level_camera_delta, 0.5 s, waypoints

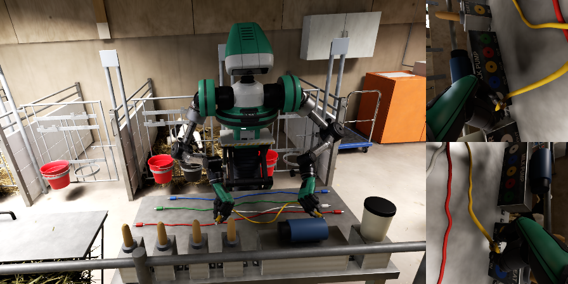R -10 683 789, -39 85 -34, 82 16 -54, 3, tips 14 35 124, 17 61 126, 6 45 63, -10 41 57, -22 42 51. L 380 682 795, 49 71 -50, 78 -10 62, 3, tips 14 -35 124, 16 -61 125, 7 -44 63, -10 -42 56, -22 -42 51. Base. Camera 771, -2 41 91, 100 5 0

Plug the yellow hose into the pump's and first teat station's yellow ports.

R527514474481447489497t505528487i504472487m500500500r500502499l501499500 L417505480504554497497t504473488i505527487m500499500r499499499l500500500
